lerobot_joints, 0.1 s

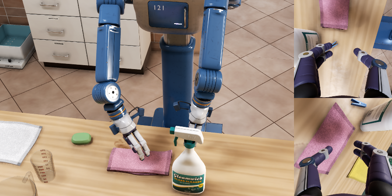R joints 117 -12 69 50 -38 -71, 694 -22 73, 22 45 -87, 66 59 47, 53, tips 0 -36 145, 12 35 147, -12 35 147. L joints 130 -5 84 22 -42 -8, 625 142 104, 7 -20 -98, -100 -7 -6, 53, tips 0 36 145, 12 -35 147, -12 -35 146. Torso joints 777. Camera 1586 227 1113, -73 -17 -66, -19 98 -5
{"right_j1.pos": 117.2, "right_j2.pos": -12.1, "right_j3.pos": 68.6, "right_j4.pos": 50.2, "right_j5.pos": -38.4, "right_j6.pos": -70.8, "right_grip.pos": 42, "right_thumb_x.pos": 0.0, "right_thumb_y.pos": -35.6, "right_thumb_z.pos": 145.4, "right_index_x.pos": 11.5, "right_index_y.pos": 34.8, "right_index_z.pos": 146.6, "right_middle_x.pos": -11.5, "right_middle_y.pos": 35.1, "right_middle_z.pos": 146.9, "left_j1.pos": 130.1, "left_j2.pos": -5.4, "left_j3.pos": 83.9, "left_j4.pos": 22.2, "left_j5.pos": -41.9, "left_j6.pos": -8.2, "left_grip.pos": 42, "left_thumb_x.pos": 0.0, "left_thumb_y.pos": 36.0, "left_thumb_z.pos": 145.3, "left_index_x.pos": 11.5, "left_index_y.pos": -34.5, "left_index_z.pos": 146.5, "left_middle_x.pos": -11.5, "left_middle_y.pos": -34.7, "left_middle_z.pos": 146.5, "t1.pos": 777.5}

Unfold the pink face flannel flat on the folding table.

{"right_j1.pos": 118.2, "right_j2.pos": -11.5, "right_j3.pos": 69.4, "right_j4.pos": 43.9, "right_j5.pos": -38.2, "right_j6.pos": -57.5, "right_grip.pos": 43, "right_thumb_x.pos": 0.0, "right_thumb_y.pos": -35.8, "right_thumb_z.pos": 145.4, "right_index_x.pos": 11.5, "right_index_y.pos": 35.4, "right_index_z.pos": 146.7, "right_middle_x.pos": -11.5, "right_middle_y.pos": 35.5, "right_middle_z.pos": 147.0, "left_j1.pos": 128.4, "left_j2.pos": -7.4, "left_j3.pos": 81.6, "left_j4.pos": 23.2, "left_j5.pos": -42.5, "left_j6.pos": -7.4, "left_grip.pos": 43, "left_thumb_x.pos": 0.0, "left_thumb_y.pos": 36.5, "left_thumb_z.pos": 145.3, "left_index_x.pos": 11.5, "left_index_y.pos": -34.9, "left_index_z.pos": 146.6, "left_middle_x.pos": -11.5, "left_middle_y.pos": -35.1, "left_middle_z.pos": 146.5, "t1.pos": 777.5}
